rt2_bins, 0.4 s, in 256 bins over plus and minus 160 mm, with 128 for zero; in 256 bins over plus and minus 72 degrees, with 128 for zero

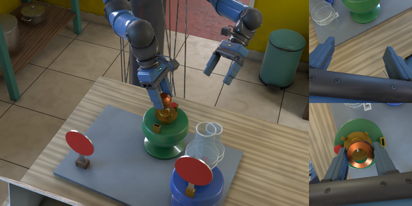R 629 -163 222, 25 26 -93, 71 -70 0, 49. L 524 64 185, 40 -63 -66, -91 -27 -30, 94. Base. Camera 1480 -463 1040, -70 22 -68, 28 96 3

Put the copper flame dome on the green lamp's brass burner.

0 128 136 110 128 128 130 149 128 128 128 128 128 128 0 128 128 128
